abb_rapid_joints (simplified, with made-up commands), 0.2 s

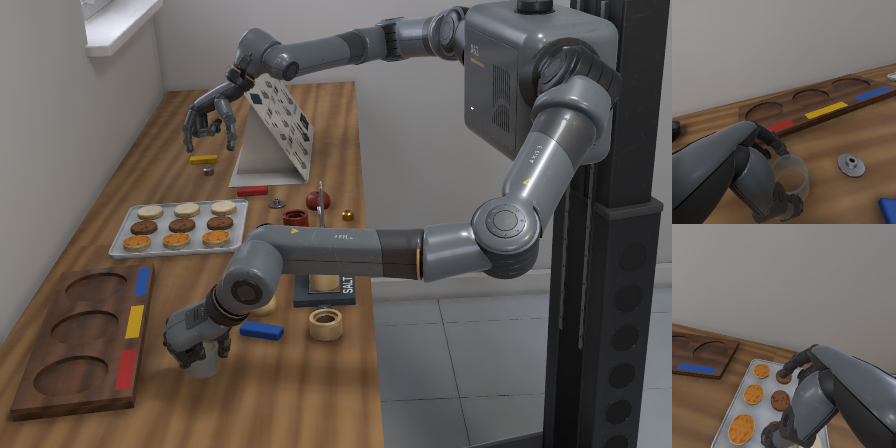R joints 15 78 -16 117 58 -58 72, 597 -337 1043, 13 40 -91, 91 -41 -5, 45, tips 17 5 124, 27 88 125, 6 44 75, -13 40 66. L joints 40 42 -36 75 67 -50 22, 701 202 886, -10 -41 -91, -99 14 4, 31, tips 16 -12 124, 26 -76 125, 6 -44 65, -13 -41 58. Torso joints 693. Base. Camera 751 1387 1610, -21 -89 -41, -97 25 -6
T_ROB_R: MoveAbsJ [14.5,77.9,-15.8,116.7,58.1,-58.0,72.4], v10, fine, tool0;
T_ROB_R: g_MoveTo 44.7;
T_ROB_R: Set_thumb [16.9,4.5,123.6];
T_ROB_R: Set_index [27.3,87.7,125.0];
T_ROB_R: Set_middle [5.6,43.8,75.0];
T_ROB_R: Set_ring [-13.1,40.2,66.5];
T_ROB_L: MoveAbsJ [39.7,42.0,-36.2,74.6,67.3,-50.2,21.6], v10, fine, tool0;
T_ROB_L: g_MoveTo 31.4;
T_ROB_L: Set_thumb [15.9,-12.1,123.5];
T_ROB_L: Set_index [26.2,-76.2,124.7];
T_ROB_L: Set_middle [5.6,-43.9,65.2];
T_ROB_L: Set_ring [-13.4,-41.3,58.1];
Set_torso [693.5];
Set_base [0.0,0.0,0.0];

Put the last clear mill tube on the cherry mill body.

T_ROB_R: MoveAbsJ [14.4,77.9,-15.7,116.7,58.2,-57.9,72.4], v10, fine, tool0;
T_ROB_R: Set_thumb [16.8,4.1,123.6];
T_ROB_R: Set_index [27.4,87.9,125.0];
T_ROB_R: Set_middle [5.6,44.0,74.5];
T_ROB_R: Set_ring [-13.3,40.1,65.8];
T_ROB_L: MoveAbsJ [39.6,43.3,-35.7,78.1,66.8,-52.1,23.8], v100, fine, tool0;
T_ROB_L: g_MoveTo 17.0;
T_ROB_L: Set_thumb [17.4,-24.6,122.6];
T_ROB_L: Set_index [25.2,-64.3,122.9];
T_ROB_L: Set_middle [5.6,-45.0,63.4];
T_ROB_L: Set_ring [-13.3,-41.4,57.9];
Set_base [-0.1,0.0,0.0];
